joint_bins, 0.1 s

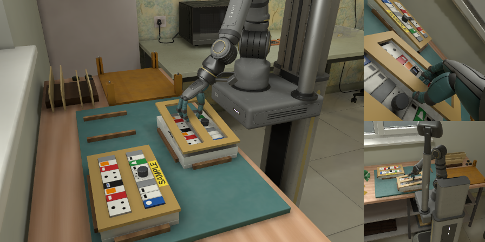R joints -53 1 -16 144 -84 20 114, 363 164 896, 1 2 -100, 100 2 1, 23, tips 14 21 104, 20 56 106, 5 56 105. Torso joints 536. Base. Camera 681 949 1321, -30 -83 -46, -94 34 0

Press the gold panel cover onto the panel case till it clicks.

128 129 128 128 126 128 130 25 127 127 129 128 128 128 128 128 128 128 128 128 128
